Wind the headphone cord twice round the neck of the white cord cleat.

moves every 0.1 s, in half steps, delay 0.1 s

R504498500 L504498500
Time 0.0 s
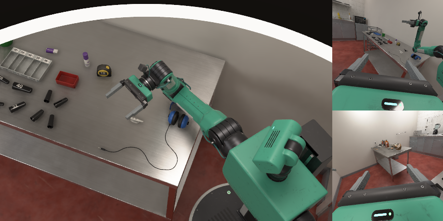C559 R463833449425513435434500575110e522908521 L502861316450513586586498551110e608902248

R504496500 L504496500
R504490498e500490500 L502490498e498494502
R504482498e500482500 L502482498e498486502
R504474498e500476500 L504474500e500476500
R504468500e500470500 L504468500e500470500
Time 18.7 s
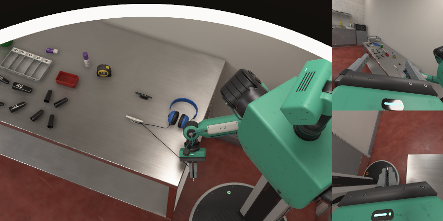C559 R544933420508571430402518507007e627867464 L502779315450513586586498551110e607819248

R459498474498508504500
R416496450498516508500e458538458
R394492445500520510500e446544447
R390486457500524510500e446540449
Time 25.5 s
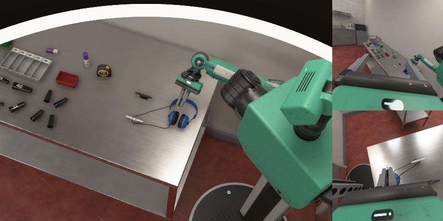C559 R528891484466573440412497547007e630859481 L502779315450513586586497551110e607820249

R561574429502462492500e519494479
R557580435504464492500e513498483
R549588442506466494500e507504484
R540592448506470496500e499508486
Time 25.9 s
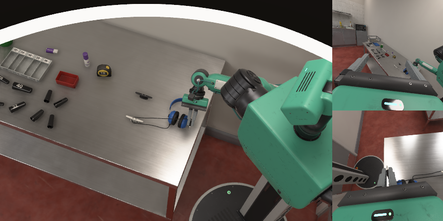C559 R540908469487575435402501521007e634857476 L502779315450513586586498551110e607820249

R528596449508474498500e493514482
R518594449508478500500e487520477
R499582436506484504500e481528469
R478564423504490504500e474534465
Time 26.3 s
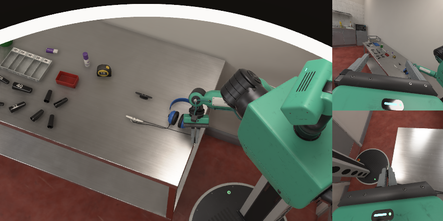C559 R545928457499578438400501503007e633860472 L502779315450513586586498551110e607819249

R454534414500496504500e466538460
R438512409496502504500e460542458
R424500414492510504500e454544456
R415494426490514504500e446544457
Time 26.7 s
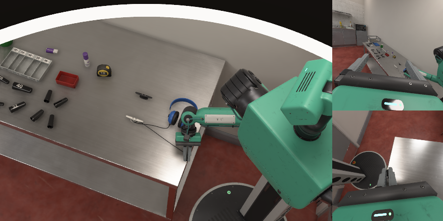C559 R534935438497577437400498501006e626868464 L502779315450513586586497551110e607819248

R405492439492518504500e440542457
R396488449492522504500e434540457
R394476459492524504500e434536461
R393466471492526504500e436530463
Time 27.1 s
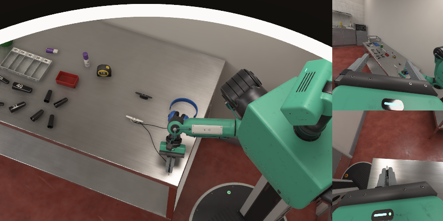C559 R513933425487573433401496515006e613878454 L502779315450513586586498551110e607819248

R389460481494528504500e430528465
R390460493494528504500e427526469
R390460503494528502500e423524472
R389462511496528502500e421520478
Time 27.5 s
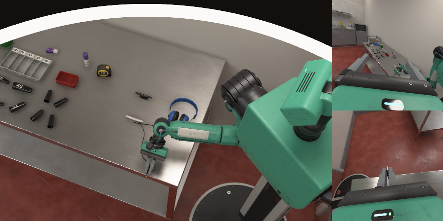C559 R490925421472569433406496535006e599884447 L502779315450513586586497551110e607819248

R391464519498528502500e419514482
R389466525496528502500e417512484
R390472533496526502500e412508490
R392478537498526502500e412504492
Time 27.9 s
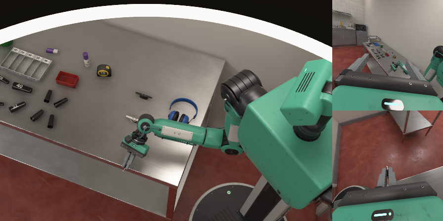C559 R465918425459567438415497553007e581887443 L502779315450513586586498551110e608819248

R392488541498524502500e412500496
R394500545498524502500e412496500
R394508549498524502500e412492502
R399516551500522500500e414488506
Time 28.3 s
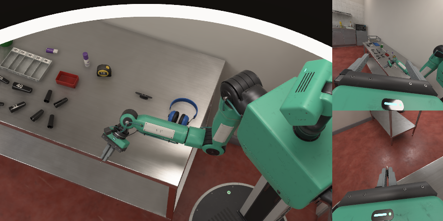C559 R442917434448565445426498567007e562887443 L502779315450513586586497551110e608819248

R403524560500520500500e413484512
R411532564500520500500e419480516
R423536572500520500500e425476523
R432540581500518500500e428474531
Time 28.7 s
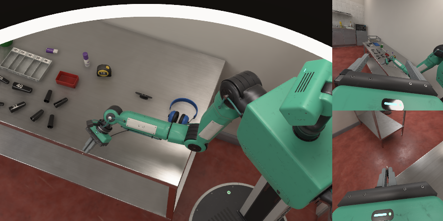C559 R421923446441565453437499577007e544884445 L502779315450513586586498551110e608819248

R450546584500516500500e438474535
R466548579500514500500e450476536
R481540561500510500500e463480528
R492530546500506498500
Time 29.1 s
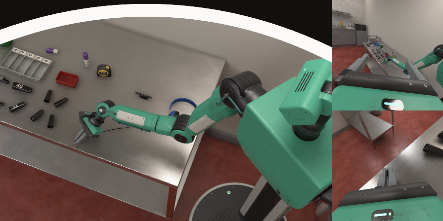C559 R411932461436565458445499583007e531879453 L502779316450513586586498551110e608819248

R499514522
R502502508
hold
hold
R502498500500500502540
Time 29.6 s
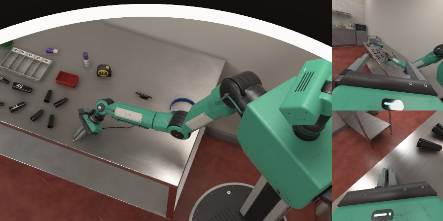C559 R409936467436565460447500585007e528877456 L502779316450513586586498551110e608819248

R502498500500500502540
R504498500500500500540
R504498498500500500540
R502498498500500500540
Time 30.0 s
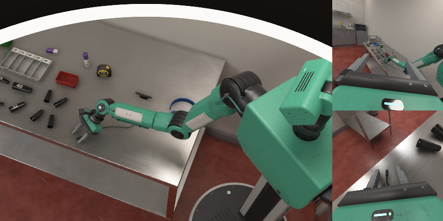C559 R409936468435565460447500585057e528877456 L502779316450513586586498551110e608819248

R502498498500500500531
hold
hold
hold
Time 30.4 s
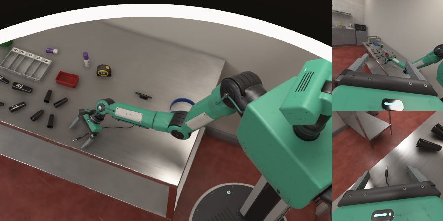C559 R409936467436565460447500585109e528877456 L502779316450513586586498551110e608819248

R502496500
R504490500
R514464507
R527438515e532516499
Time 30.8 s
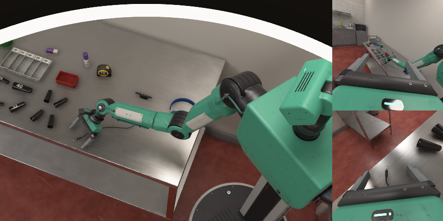C559 R409935467436565460447500585110e528877456 L502779316450513586586497551110e608819248

R547420524e546520500
R563414529e556520507
R573416531e562518511
R577422532e559516513
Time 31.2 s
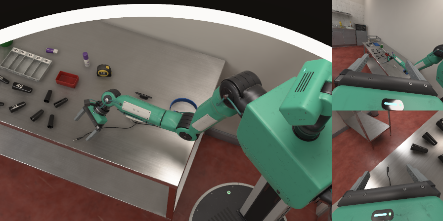C559 R418920472435565460447499585110e538881457 L502779316450513586586498551110e608819248

R583428532e559514515
R587434532e561512515
R591440532e563508515
R597444533e565506515
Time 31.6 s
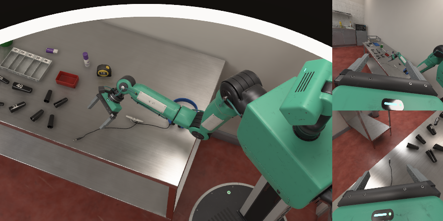C559 R435905479435565461447499585110e552884460 L502779316450513586586498551110e608820248

R597448533e565504515
R599454533e565504513
R602460535e570500511
R604468535e570498509
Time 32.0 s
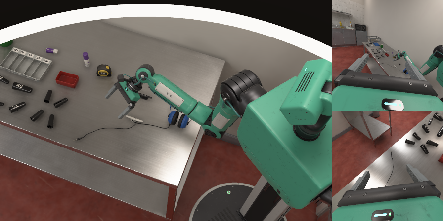C559 R453895485435565461447499585110e567885463 L502779316450513586586498551110e608819248

R606472535e574494507
R601480533e570494505
R565488521
hold
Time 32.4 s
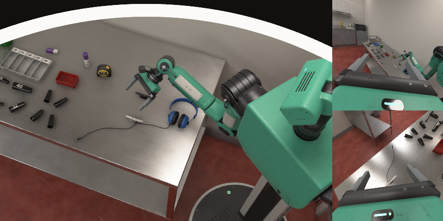C559 R477888493435565460447499585110e583884464 L502779316450513586586498551110e607819248

R502500502
hold
hold
hold
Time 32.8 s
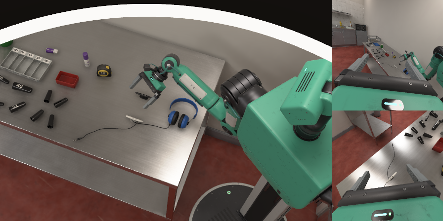C559 R480888494435565460447499585110e585884465 L502779315450513586586497551110e607820248

R504498502
hold
hold
hold
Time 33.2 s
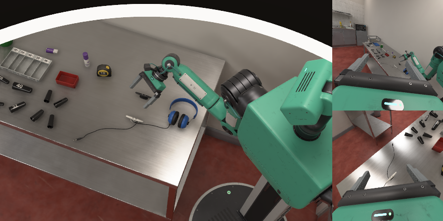C559 R480888494435565460447500585110e585884465 L502779316450513586586498551110e607820248

hold
R502498502
hold
hold
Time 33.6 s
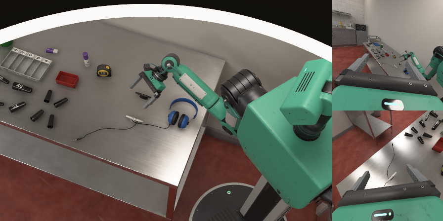C559 R480888494435565460447500585110e585884465 L502779315450513586586498551110e607820248

hold
hold
hold
hold
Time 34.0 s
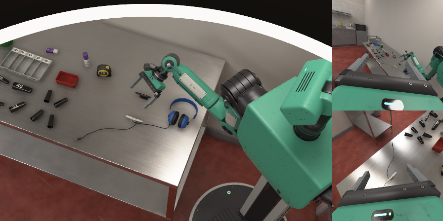C559 R480888495436565460447500585110e585884465 L502779316450513586586498551110e607820248

hold
hold
hold
hold
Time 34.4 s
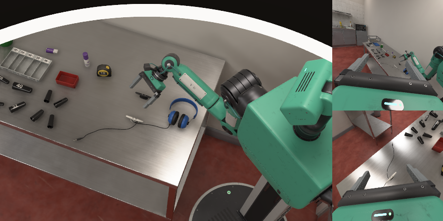C559 R480888495436565460447500585110e585884465 L502779315450513586586498551110e607820248

hold
hold
hold
hold
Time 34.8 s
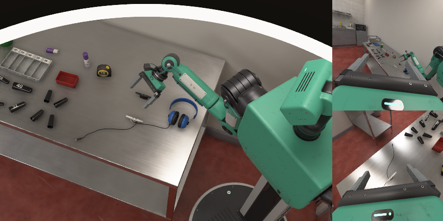C559 R480888495435565460447500585110e585884465 L502779315450513586586498551110e607820248

hold
hold
hold
hold
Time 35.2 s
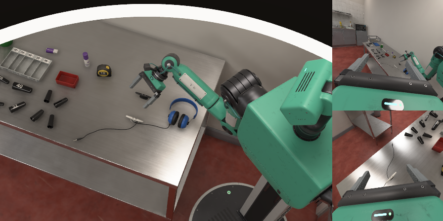C559 R480888495436565460447500585110e585884465 L502779315450513586586498551110e607820248

hold
hold
hold
hold
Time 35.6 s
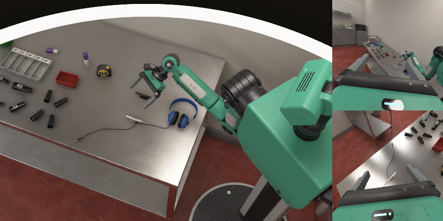C559 R480888495436565460447500585110e585884465 L502779315450513586586498551110e607820248

hold
hold
hold
hold
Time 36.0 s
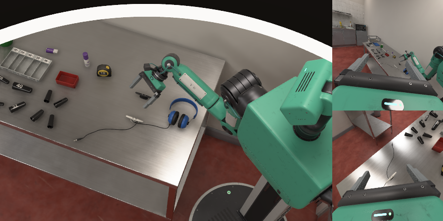C559 R480888495436565460447500585110e585884465 L502779315450513586586498551110e607820248

hold
hold
hold
hold
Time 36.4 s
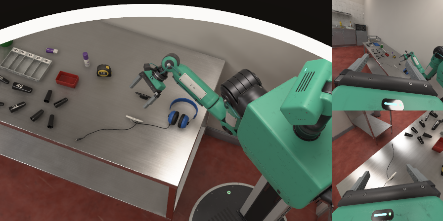C559 R480888495436565460447500585110e585884465 L502779315450513586586498551110e607820248

hold
hold
hold
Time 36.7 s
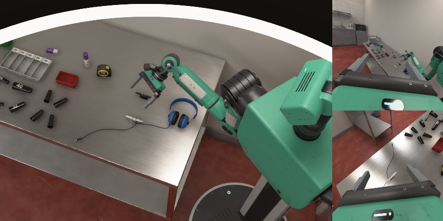C559 R480888495435565460447500585110e585884465 L502779315450513586586498551110e607820248

hold
hold
hold
hold
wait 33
done
